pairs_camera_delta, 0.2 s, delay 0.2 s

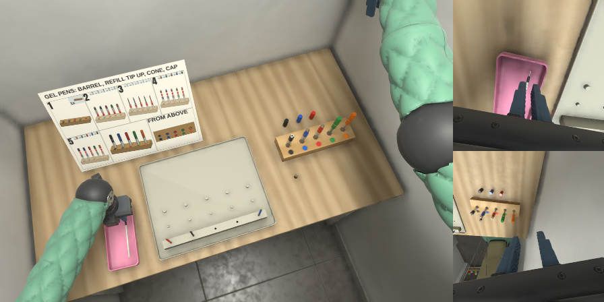R 382 -367 849, 19 58 79, 78 -58 23, 30. L -320 203 1006, 2 45 90, 98 -20 8, 10. Base. Camera 1068, 0 -37 -93

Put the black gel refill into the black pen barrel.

R: position x=+0 y=+0 z=+0 | L: position x=+36 y=-26 z=-34 rotation rx=+4.7 ry=-2.0 rz=-2.4 grip=+13 | base forward=+0 left=+0 turn_left=+0.0
